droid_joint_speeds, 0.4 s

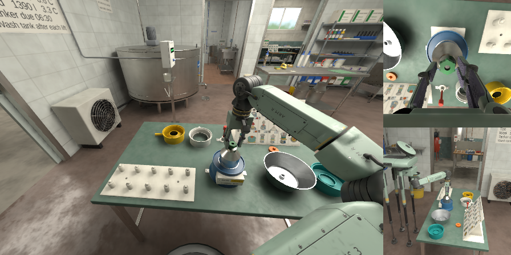R joints 73 106 -74 103 -70 101 -148, 669 -150 206, 0 0 -100, -3 100 0, 46. Torso joints 607. Base. Camera 244 5 587, 81 5 -58, 6 -100 0

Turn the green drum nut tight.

[0.00, 0.00, 0.00, 0.00, 0.00, 0.00, 0.01, 0.80, 0.000, 0.000, 0.000, 0.000]
